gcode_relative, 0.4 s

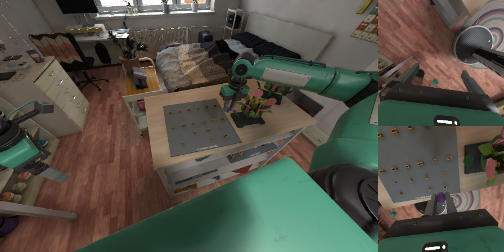R 499 -372 1036, 0 1 -100, -14 -99 -1, 22. L 410 284 1104, -1 1 -100, -83 -55 0, 110. Base. Camera 136 -19 1450, 60 -24 -76, -36 -93 1

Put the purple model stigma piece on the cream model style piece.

T1 G91 G1 X16.8 Y-112.7 Z28.3 A0.0 B0.0 C0.0 S0.0
